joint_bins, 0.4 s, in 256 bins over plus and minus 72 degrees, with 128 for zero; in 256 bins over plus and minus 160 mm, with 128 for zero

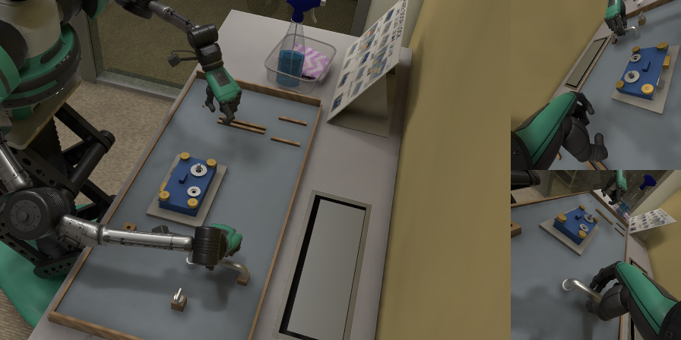R joints 55 30 -33 60 80 -89 -81, 567 -218 814, 0 0 -100, -1 100 0, 20, tips 15 29 125, 23 65 125, 6 63 125, -10 40 66, -21 39 60. L joints 18 56 -21 125 54 -66 7, 440 191 861, -1 0 -100, -82 57 1, 24, tips 16 -20 107, 17 -74 107, 6 -44 74, -10 -40 66, -22 -39 59. Torso joints 246. Base. Camera 766 -883 1838, -13 68 -72, 96 27 8

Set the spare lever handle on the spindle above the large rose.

128 128 128 128 128 128 128 3 128 129 128 128 124 128 128 128 128 128 128 128 128 128 128 128 128 128 128 128 128 128 65 128 128 128 128 128 128 128 128 128 128 128 128 128 128 128 128 128 128 128
